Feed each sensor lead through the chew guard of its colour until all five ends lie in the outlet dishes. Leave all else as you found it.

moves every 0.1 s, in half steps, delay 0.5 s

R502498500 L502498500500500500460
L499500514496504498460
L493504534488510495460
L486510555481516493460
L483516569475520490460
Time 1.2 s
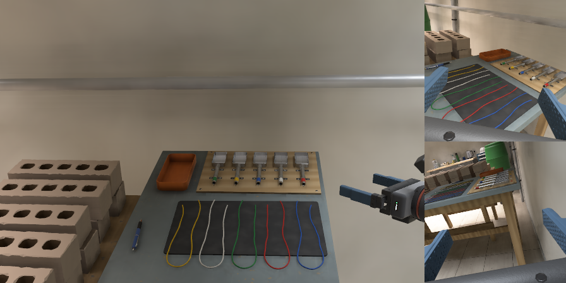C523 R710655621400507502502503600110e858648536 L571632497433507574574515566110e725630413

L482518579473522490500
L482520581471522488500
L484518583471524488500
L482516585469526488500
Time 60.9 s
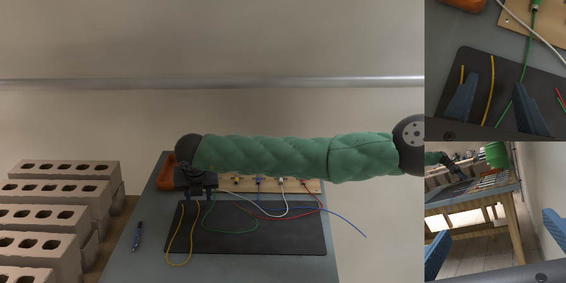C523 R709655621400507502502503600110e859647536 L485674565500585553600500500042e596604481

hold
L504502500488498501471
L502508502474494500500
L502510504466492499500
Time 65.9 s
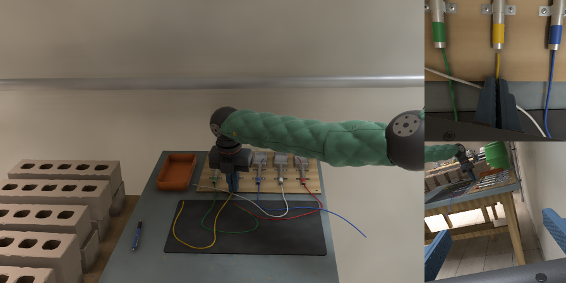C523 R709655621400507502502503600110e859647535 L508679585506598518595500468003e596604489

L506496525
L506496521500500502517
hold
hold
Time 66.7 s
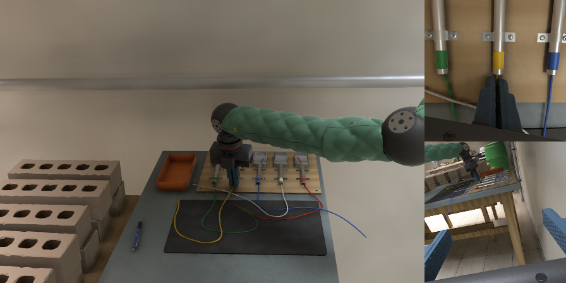C523 R709655621400507502502503600110e859647535 L509679592506598518595500468009e596605495

L498474478510500497500
L493466463514500495500
L491468455514502495500e495488462
L493480461512502497500
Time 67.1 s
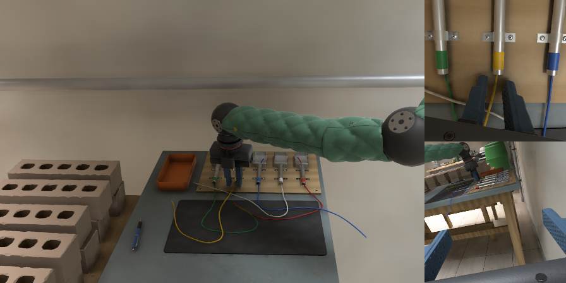C523 R709655621400507502502503600110e859647535 L509679592506598518595500468020e596605495

L498488480506500498500
hold
hold
L504496500
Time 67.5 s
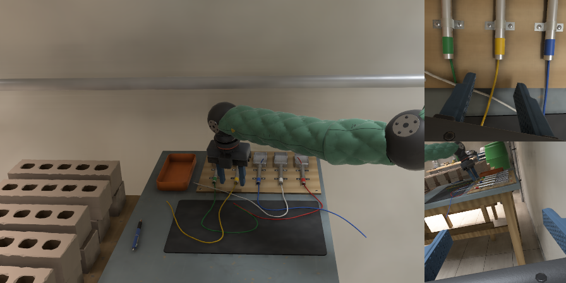C523 R709655621400507502502503600110e859647535 L507674585509596526595500468048e596604486

L499500488498502502468
L488508467492502503500
L482518450486504505500
L478524446484504505500
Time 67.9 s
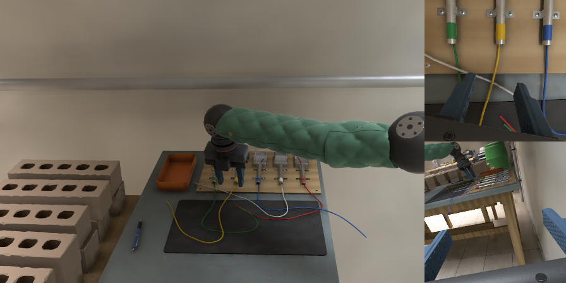C523 R709655621400507502502503600110e859647536 L507673583510595529595500468048e595603484

L483524457488504505500
L494520477
L501516492
hold
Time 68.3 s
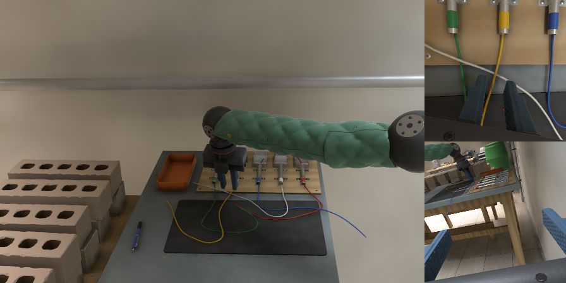C523 R709655621400507502502502600110e859647536 L504676577508597523594500466016e595602483

hold
L504498500
L504498500498500500484
hold
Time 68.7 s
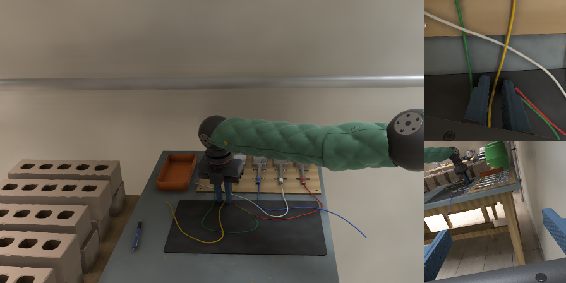C523 R709655621400507502502503600110e859647536 L502681571507598518593500464016e595602483

L504498500500500500500
hold
L506494502
L509486509500498500500
L514482523500494500500
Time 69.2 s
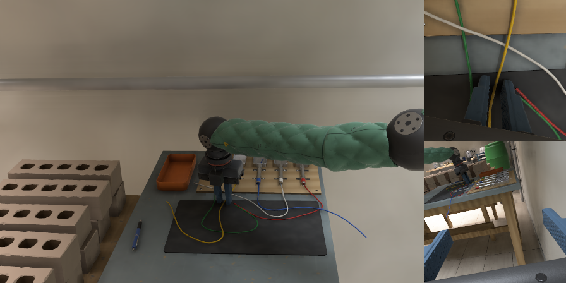C523 R709655621400507502502503600110e859647536 L502681571506598517593500464016e594602484

L523484538500488500500
L528492548500484500500
L528496554500482500500
L522496552502484500500
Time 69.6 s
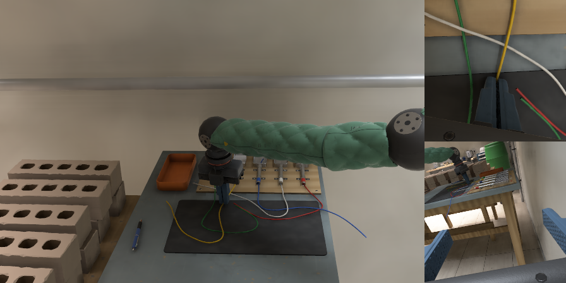C523 R709655621400507502502503600110e859647536 L502681572506598517593500464002e594602484

L518496548502486500500
L515496539500488502500
L512496531500490502500
L508496521500494500520
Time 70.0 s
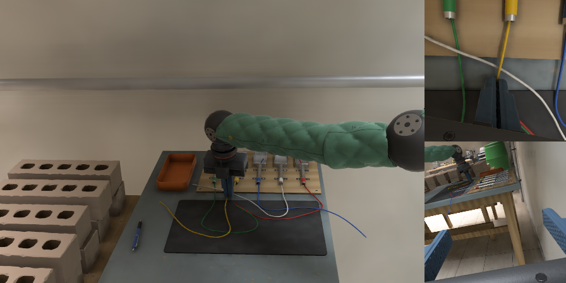C523 R709655621400507502502503600110e859647536 L506679580505598517596500473002e596604487

L505496510
hold
hold
hold
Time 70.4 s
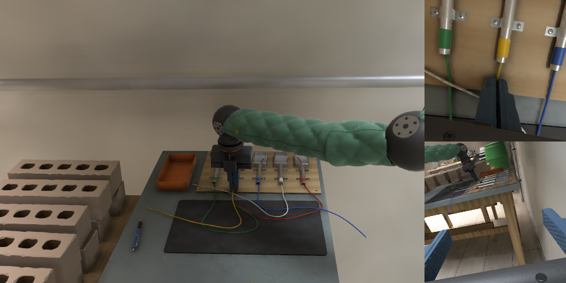C523 R709655621400507502502503600110e859647536 L509680590503598518599500483002e597606492

hold
L502488494502500500526
L501478486506500500500
L496472470510500499500
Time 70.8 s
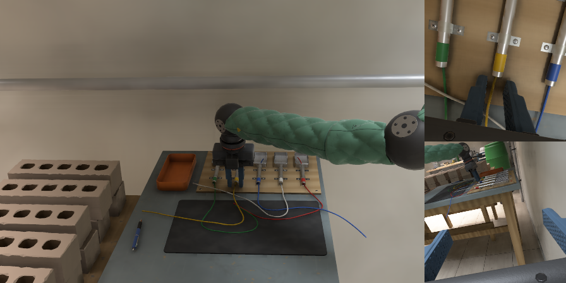C523 R709655621400507502502503600110e859647535 L510680592503598518599500484022e597606494

L494472449514502497500e498490450
L494476443514502497500
L494480451510502499500
L498488470506500498500
L501494488504500500500
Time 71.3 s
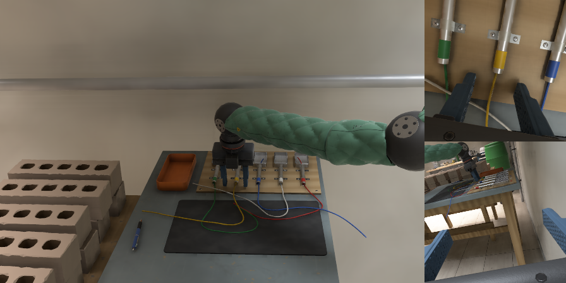C523 R709655621400507502502503600110e859647535 L510677590503598521599500484048e597606489

hold
hold
hold
hold
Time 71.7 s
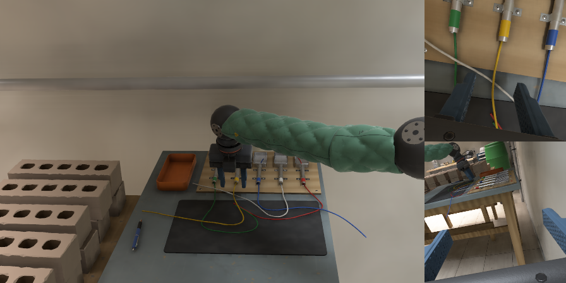C523 R709655620400507502502502600110e859647535 L508674581505596528599500483048e597605479

hold
L504494496
hold
hold
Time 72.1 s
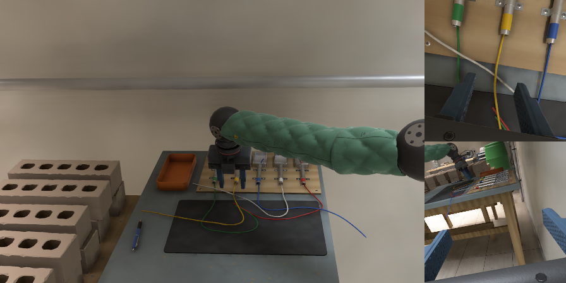C523 R709655621400507502502503600110e859647536 L508674579505595530599500483048e597605478

hold
L504502494496488500462
L505510486490476499500
L505514480488468499500
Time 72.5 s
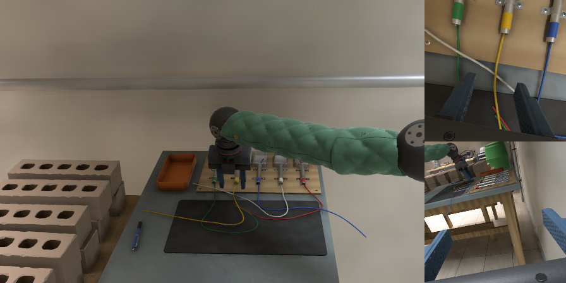C523 R709655621400507502502503600110e859647536 L508673579505595530599500483048e598605477

L505512480488466501500
L505514482488470501500
L505516486490474501500
L505516492494484500500
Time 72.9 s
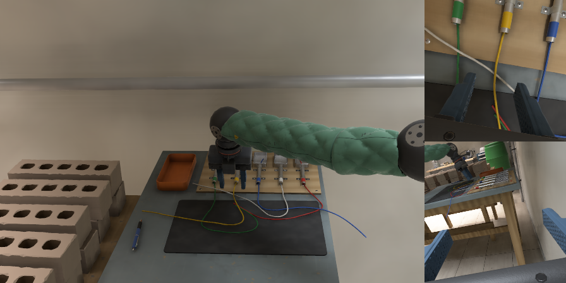C523 R709655621400507502502503600110e859647536 L508674578504596529599500486048e598605477

L502514496
L502506498
hold
hold
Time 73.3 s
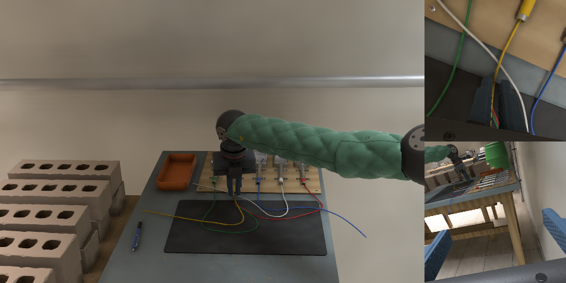C523 R709655621400507502502503600110e859647536 L509678574498598520599500511009e599606476

L502496498500500500491
hold
hold
hold
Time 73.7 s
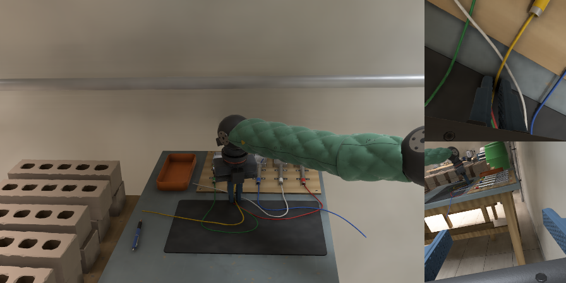C523 R709655621400507502502503600110e859647536 L509681574497598518599500516009e600607476

L504494502
L501488510500502502500
L500482522500506502500
L501484540500516500500
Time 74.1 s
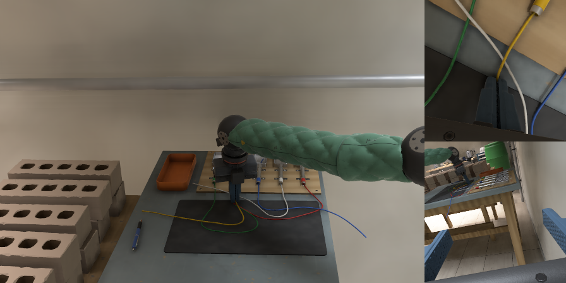C523 R709655621400507502502503600110e859647536 L509681573497598518599500516001e600607476

L504490556500522500500
L507496561500524500500
L508498555500522500500
L509496543500518500500
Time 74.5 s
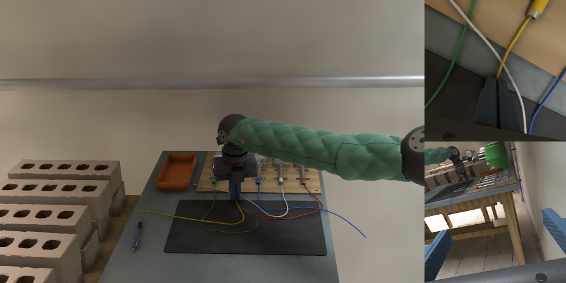C523 R709655621400507502502503600110e859647536 L508680576497598518599500514001e599607478

L508496531502512500521
L507496515
L504496504500502502500
hold
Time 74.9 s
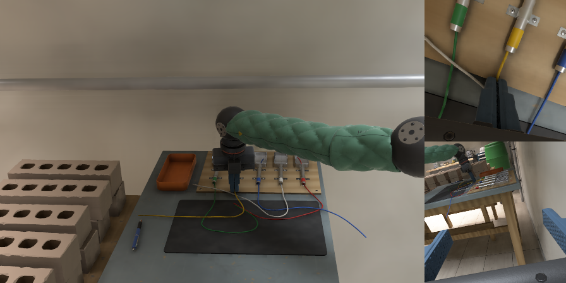C523 R709655621400507502502503600110e859647536 L509680587501598518600500498001e598607489

hold
L504494500
hold
hold
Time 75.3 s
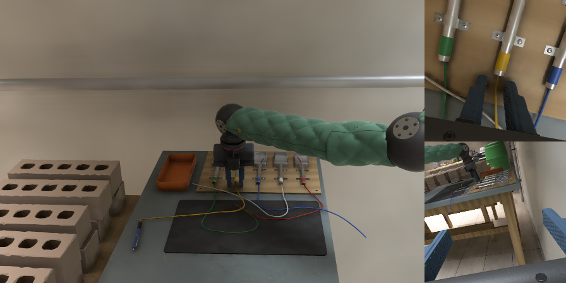C523 R709655621400507502502503600110e859647535 L510680592502598518600500493022e598607493

L502496498
L502494496500500500504
L501480486502500500500
L496464476504502500526e490486477
L480450466508502499500
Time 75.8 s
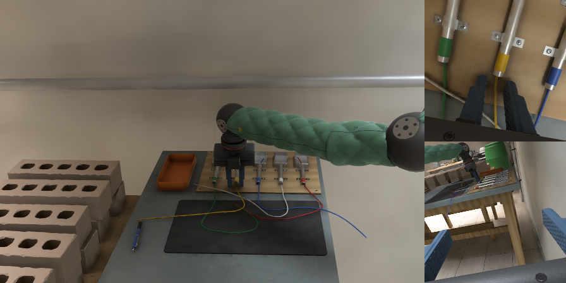C523 R709655621400507502502503600110e859647535 L510680592501598518600500493022e598607493

L465444461512504499500
L441464453512504499500
L426488448512504499500
L439510459510504499500
L462520475508502499500
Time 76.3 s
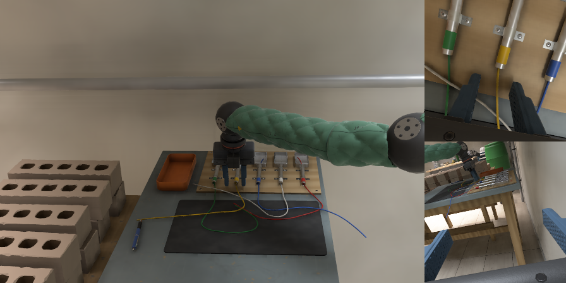C523 R709655621400507502502503600110e859647536 L509675588501598520600500492048e596605487

L485516487
L498502496
hold
L504494500500500502500
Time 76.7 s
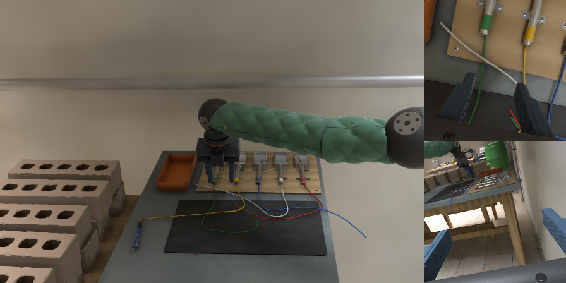C523 R709655621400507502502502600110e859647536 L498670580503596527599500489048e594601486

L502496496498502502468
L505504480494508502500
L507514460488516503500
L510522449484520503500
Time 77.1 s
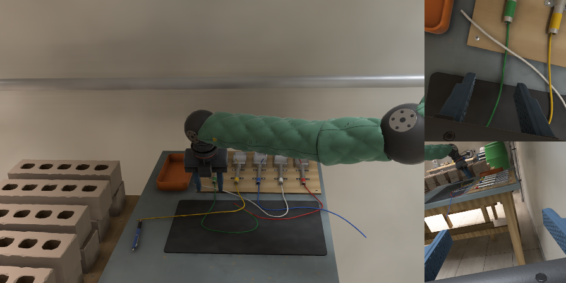C523 R709655621400507502502503600110e859647536 L492674577504595531599499488048e593601489

L510524449484520503500
L509522467490512503500
L505518486
hold
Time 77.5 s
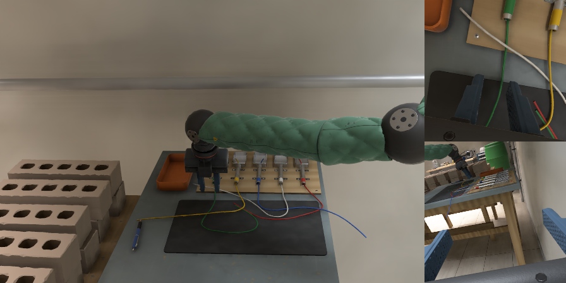C523 R709655621400507502502503600110e859647536 L492675574504596528599500485016e593600487

L502500502
hold
L504498500500500500484
hold
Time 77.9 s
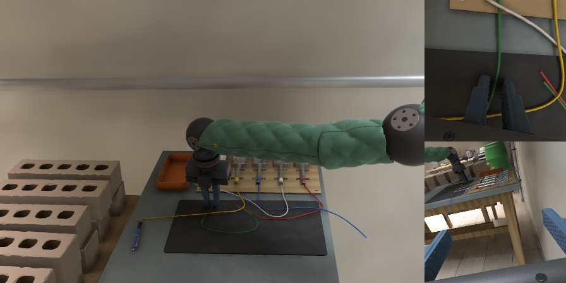C523 R709655621400507502502502600110e859647536 L493680566505598519596500474016e593600485

hold
hold
hold
hold
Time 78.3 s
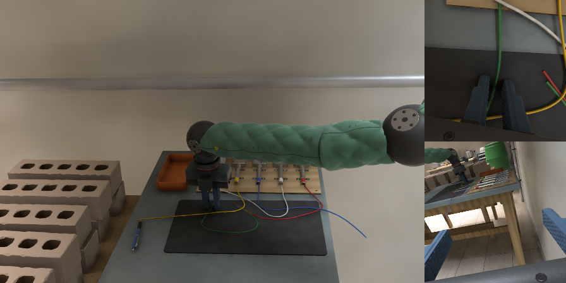C523 R709655621400507502502503600110e859647536 L493681566505598518596500474016e593600486

L504492504
L505484512
L506482531500496500500
L506486549500492500500
